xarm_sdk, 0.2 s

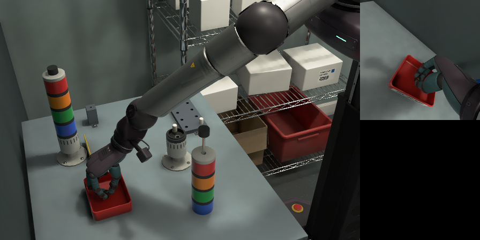R 717 -10 29, 1 0 -100, 100 0 1, 3, tips 14 37 124, 24 55 126, 6 55 124, -10 43 56, -22 42 51. Base. Camera 803 772 833, -28 -75 -60, -93 36 -2
arm.set_servo_cartesian([716.7, -9.6, 28.9, 179.7, 0.2, 89.8])
arm.set_gripper_position(28)
arm.move_thumb(13.8, 36.7, 124.1)
arm.move_index(24.3, 55.1, 125.5)
arm.move_middle(5.7, 54.7, 124.4)
arm.move_ring(-9.8, 42.7, 55.6)
arm.move_little(-22.1, 41.6, 50.6)
base.move(0.0, 0.0, 0.0)

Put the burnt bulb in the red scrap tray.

arm.set_servo_cartesian([716.1, -9.4, 25.2, 179.8, 0.2, 89.8])
arm.set_gripper_position(23)
arm.move_thumb(14.3, 35.6, 124.2)
arm.move_index(24.3, 56.1, 126.0)
arm.move_middle(5.7, 55.2, 124.4)
arm.move_ring(-9.9, 42.9, 55.4)
arm.move_little(-21.9, 41.5, 50.6)
